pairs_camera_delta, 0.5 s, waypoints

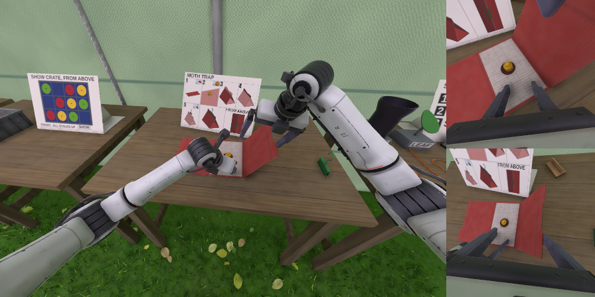R 134 -34 528, -14 37 92, 97 23 5, 128. L 15 79 627, 27 27 92, 88 31 -35, 60. Base. Head 6 41. Camera 493, 0 -75 -66

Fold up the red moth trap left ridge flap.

R: position x=-4 y=-2 z=-1 rotation rx=+0.1 ry=-0.8 rz=+0.4 grip=-40 | L: position x=+1 y=+3 z=+1 rotation rx=-0.3 ry=+0.1 rz=+0.2 grip=+1 | base forward=+0 left=+0 turn_left=+0.0
